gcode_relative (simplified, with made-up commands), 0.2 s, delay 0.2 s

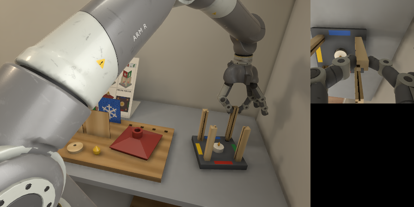R 779 -2 176, 7 -7 -100, 68 -73 10, 13, tips 0 -20 175, 30 95 176, 0 16 177, -30 97 176. Camera 61 -220 537, 67 58 -46, 67 -74 5

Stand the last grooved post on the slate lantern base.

G91 G1 X-0.2 Y-0.4 Z-5.9 A0.0 B0.0 C0.0 S0.0
